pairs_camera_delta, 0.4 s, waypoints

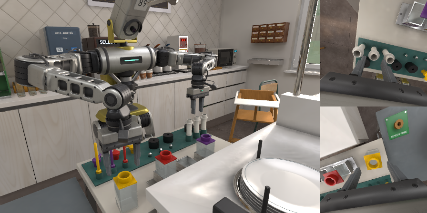R -108 173 574, 2 95 30, -86 17 -48, 76. L 188 20 998, 2 95 30, -80 20 -56, 44. Base. Camera 1279, -2 -95 -30

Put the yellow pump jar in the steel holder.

R: position x=+3 y=+56 z=+17 rotation rx=+0.0 ry=+0.5 rz=+0.1 | L: position x=+1 y=+4 z=+0 rotation rx=+0.1 ry=+0.0 rz=+0.0 | base forward=+0 left=+0 turn_left=+0.0
